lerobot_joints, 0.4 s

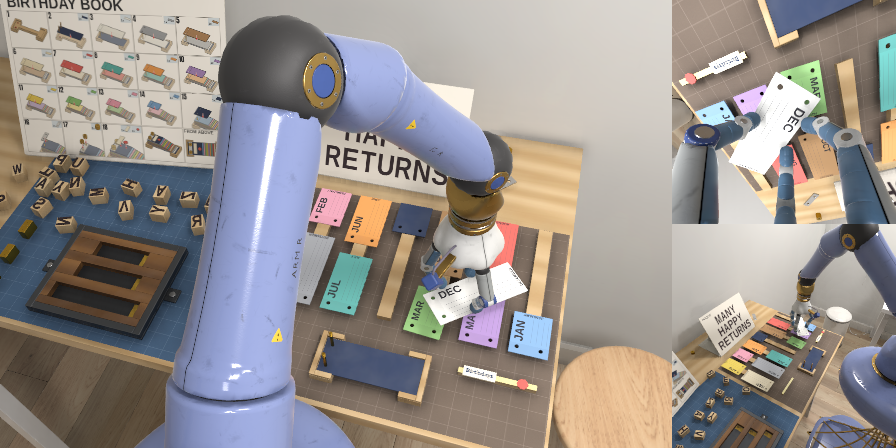R joints -7 43 -32 108 35 39 -85, 486 -133 78, 0 0 -100, 77 64 0, 48, tips 0 -39 147, 24 17 150, -23 17 150. Torso joints 579. Base. Camera -57 -171 896, 58 24 -78, 30 -95 -7
{"j1.pos": -7.4, "j2.pos": 43.1, "j3.pos": -31.8, "j4.pos": 108.4, "j5.pos": 35.3, "j6.pos": 38.5, "j7.pos": -85.3, "grip.pos": 34, "thumb_x.pos": 0.0, "thumb_y.pos": -38.8, "thumb_z.pos": 147.3, "index_x.pos": 23.7, "index_y.pos": 17.5, "index_z.pos": 149.6, "middle_x.pos": -22.8, "middle_y.pos": 17.1, "middle_z.pos": 150.0, "t1.pos": 579.1, "forward.pos": 0.0, "left.pos": 0.0, "turn_left.pos": 0.0}

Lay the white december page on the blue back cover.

{"j1.pos": -18.7, "j2.pos": 38.1, "j3.pos": -37.2, "j4.pos": 121.9, "j5.pos": 41.9, "j6.pos": 33.6, "j7.pos": -60.7, "grip.pos": 24, "thumb_x.pos": 0.0, "thumb_y.pos": -23.8, "thumb_z.pos": 143.5, "index_x.pos": 19.0, "index_y.pos": 9.4, "index_z.pos": 147.4, "middle_x.pos": -18.5, "middle_y.pos": 9.1, "middle_z.pos": 148.1, "t1.pos": 579.2, "forward.pos": 0.2, "left.pos": 0.0, "turn_left.pos": 0.0}
